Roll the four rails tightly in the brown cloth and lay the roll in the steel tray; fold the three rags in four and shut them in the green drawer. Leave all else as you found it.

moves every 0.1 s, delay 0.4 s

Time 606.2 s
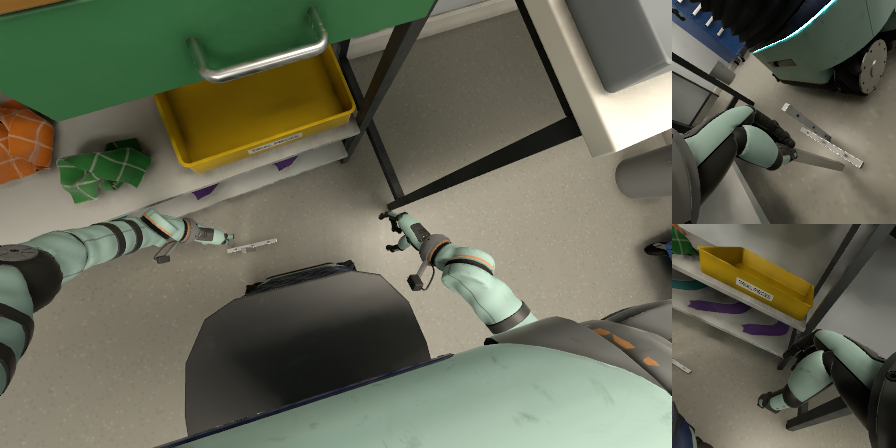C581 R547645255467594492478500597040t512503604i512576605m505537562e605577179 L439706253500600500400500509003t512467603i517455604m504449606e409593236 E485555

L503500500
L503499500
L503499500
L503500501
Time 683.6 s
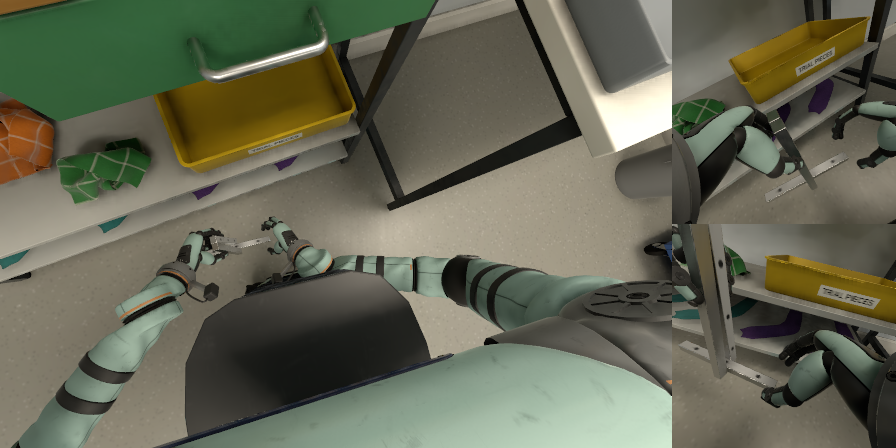C581 R477675252447584488478500597045t513511604i518568605m503568605e573609231 L453656248543590506527493404017t514481605i513440605m505462553e407591161 E485555

hold
Lt504466486
hold
hold
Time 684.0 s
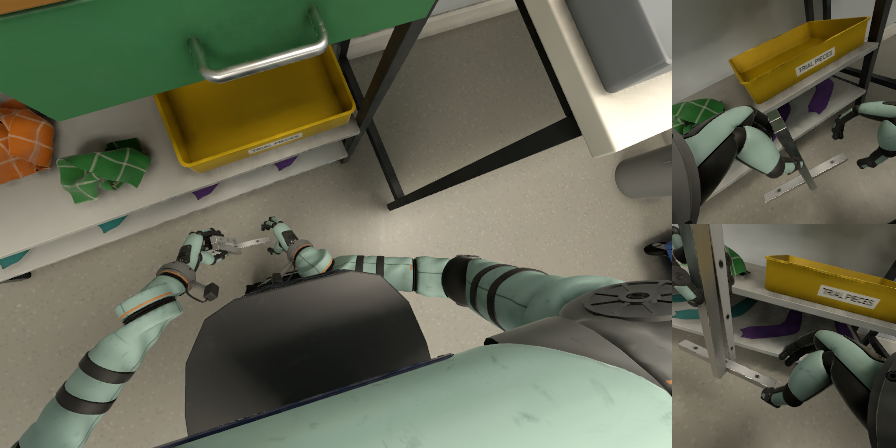C581 R477675252447584488478500597045t513511604i518568605m503568605e573609231 L453656248543590506527493404017t514481605i513440605m505462553e407591161 E485555

hold
hold
Lt505466486
hold
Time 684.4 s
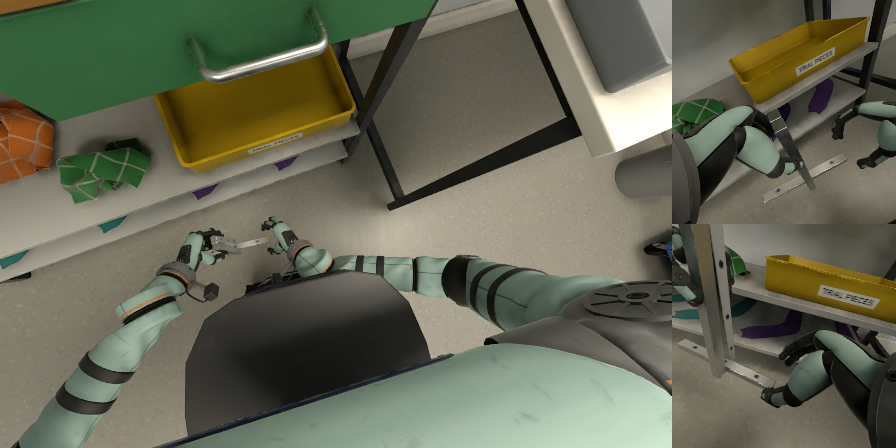C581 R477675252447584488478500597045t513511604i518568605m503568605e573609231 L453656248543590506527493404017t513481605i513440605m505462553e407591161 E485555

hold
hold
hold
hold
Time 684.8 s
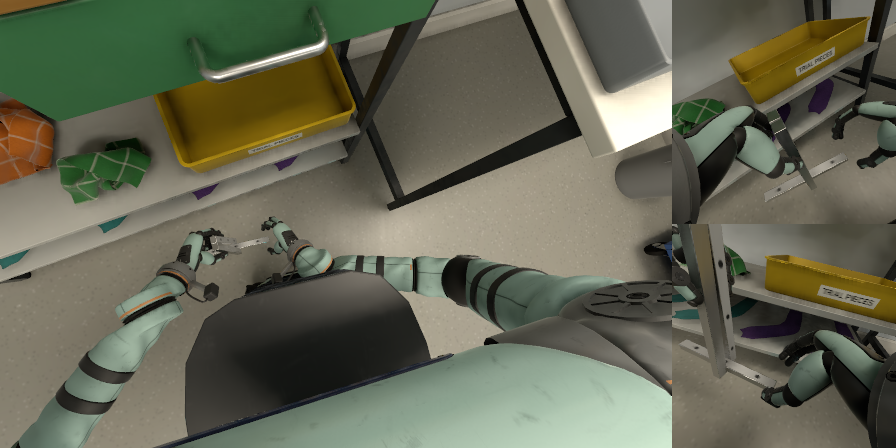C581 R477675252447584488478500597045t513511604i518568605m503568605e573609231 L453656248543590506527493404017t513481605i513440605m505462553e407591161 E485555

hold
hold
R493502499t500498500i500502500m500502500
R486506497m500503500e483503503
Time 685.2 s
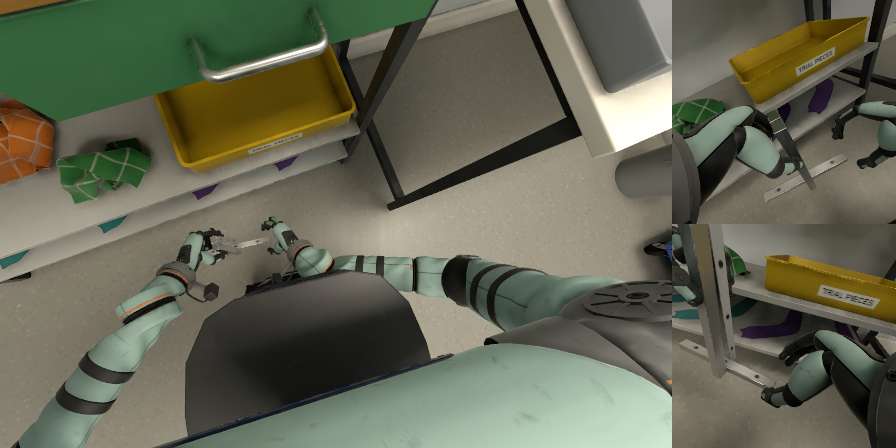C581 R477675252447584488478500597045t513511604i518568605m503568605e573609231 L453656248543590506527493404017t513481605i513440605m505462553e407591161 E485555

R484507496t500497500i500503500m500504500
R485507497
R488507497m500501500
R492508497
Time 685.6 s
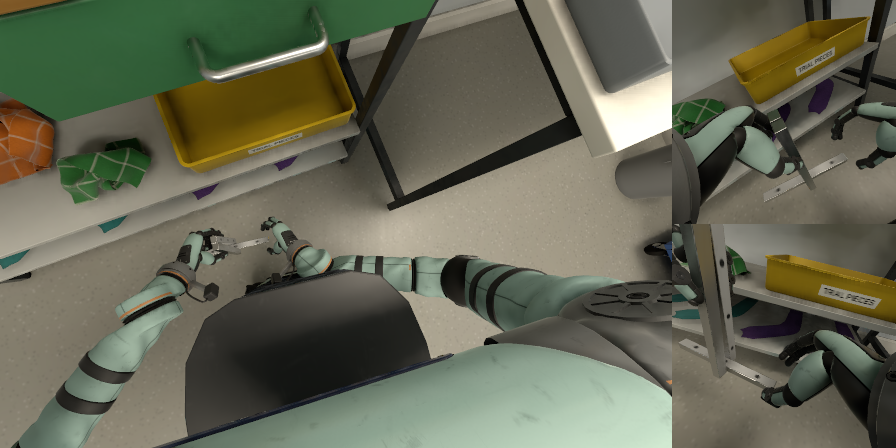C581 R475676252447584488478500597045t513510604i518568605m503568605e572610231 L453656248543590506527493404017t513481605i513440605m505462553e407591161 E485555

R494509498
R495509499
R495509499
R495509499
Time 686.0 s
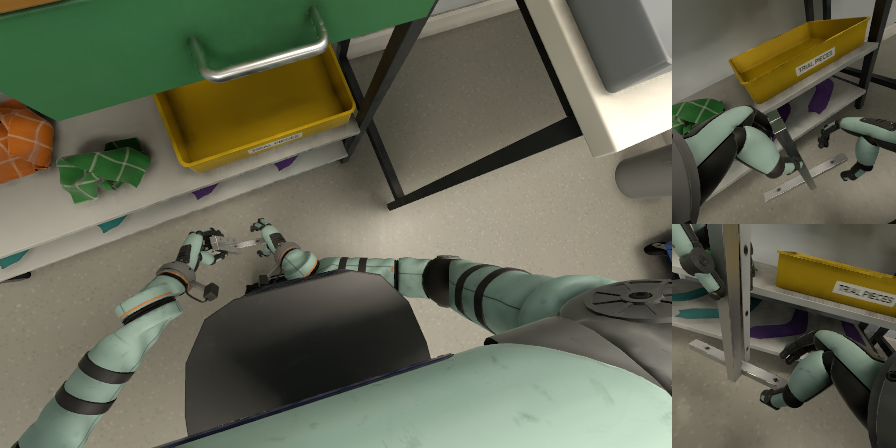C581 R469680251447584488478500597051t513508604i518571605m503572605e564611230 L453656248543590506527493404017t513481605i513440605m505462553e407591161 E485555

R497504499
hold
hold
Rt500504500i500496500m500497500
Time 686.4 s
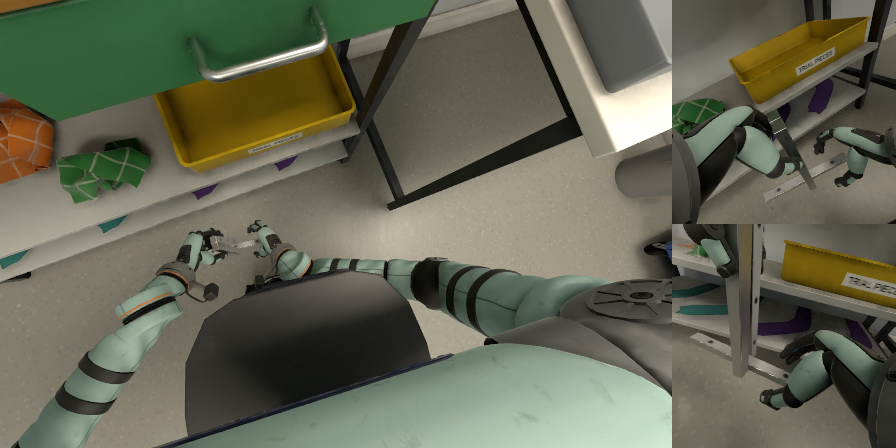C581 R466685250447584488478500598051t513508604i518571605m503572605e557611229 L453656248543590506527493404017t513481605i513440605m505462553e407591161 E485555

Rt500505500i500495500m500495500
Rm500495500
Rt500504500m500499500
Rt501512499i500493499m500497499
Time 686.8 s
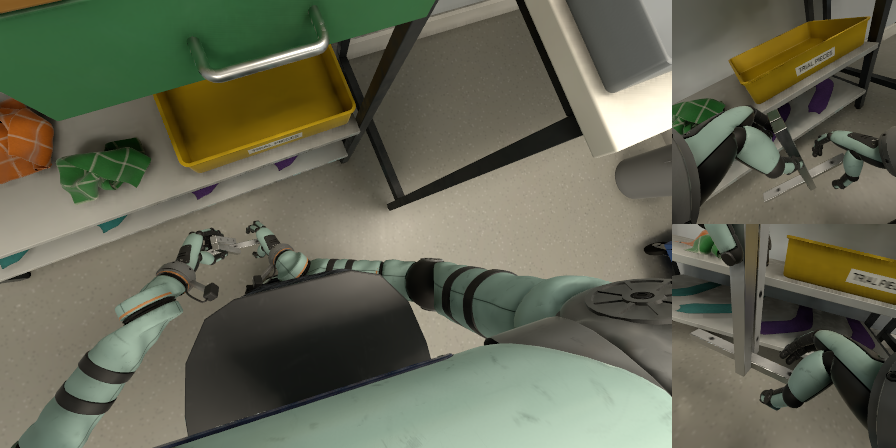C581 R465686250447584488478500597051t513508604i518571605m503572605e557611229 L453656248543590506527493404017t513481605i513440605m505462553e407591161 E485555

Rt500503500i500498500m500499500
Rt501509499i500493499m500495499 Lt506466486
Rt499500501i500498501m500496501
Rt499502501i500497501m500496501
